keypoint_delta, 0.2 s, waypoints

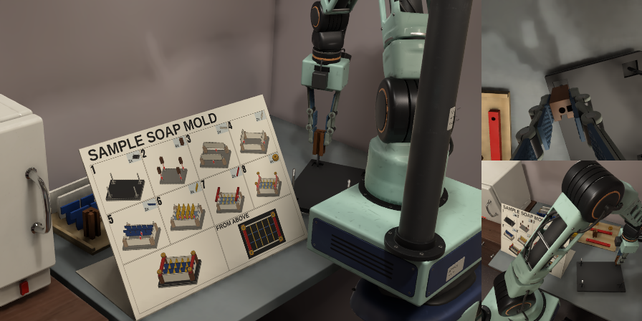R 207 699 1610, 0 100 0, 93 -1 -38, 23. Base. Camera 796, 1 43 90, 100 -3 0

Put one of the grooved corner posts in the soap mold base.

R500505501508500496490500504
